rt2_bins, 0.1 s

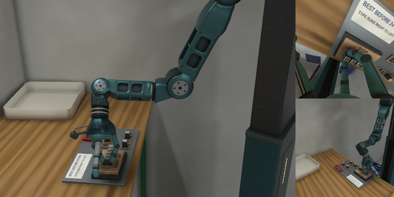R 353 287 77, -10 -2 -99, 43 -90 -2, 83, tips 0 -115 131, 14 8 156, -15 9 157. Base. Camera -364 1090 780, 51 -76 -41, -83 -56 -1

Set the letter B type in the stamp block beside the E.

0 128 128 128 128 128 128 137 128 128 128 135 132 130 121 132 130 128 128 128
